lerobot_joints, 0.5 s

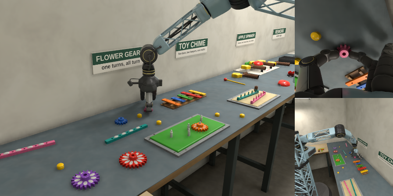R joints 79 74 47 83 114 -52 -91, 541 -600 13, -1 -4 -100, -16 -99 4, 24, tips 0 -25 157, 30 121 160, 0 23 160, -30 121 161. Torso joints 586. Base. Camera 765 534 478, -18 -93 -33, -98 19 0
{"j1.pos": 79.2, "j2.pos": 73.9, "j3.pos": 47.3, "j4.pos": 82.7, "j5.pos": 114.2, "j6.pos": -52.2, "j7.pos": -91.0, "grip.pos": 16, "thumb_x.pos": 0.0, "thumb_y.pos": -24.7, "thumb_z.pos": 157.2, "index_x.pos": 30.3, "index_y.pos": 120.8, "index_z.pos": 160.5, "middle_x.pos": 0.0, "middle_y.pos": 22.9, "middle_z.pos": 160.1, "ring_x.pos": -30.3, "ring_y.pos": 120.8, "ring_z.pos": 160.5, "t1.pos": 586.2, "forward.pos": 0.0, "left.pos": 0.0, "turn_left.pos": 0.0}

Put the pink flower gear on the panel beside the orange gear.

{"j1.pos": 79.1, "j2.pos": 74.0, "j3.pos": 47.1, "j4.pos": 82.7, "j5.pos": 114.0, "j6.pos": -52.1, "j7.pos": -90.9, "grip.pos": 13, "thumb_x.pos": 0.0, "thumb_y.pos": -24.3, "thumb_z.pos": 157.8, "index_x.pos": 30.3, "index_y.pos": 118.2, "index_z.pos": 162.8, "middle_x.pos": 0.0, "middle_y.pos": 19.3, "middle_z.pos": 159.2, "ring_x.pos": -30.3, "ring_y.pos": 118.2, "ring_z.pos": 162.8, "t1.pos": 586.0, "forward.pos": 0.0, "left.pos": 0.0, "turn_left.pos": 0.0}
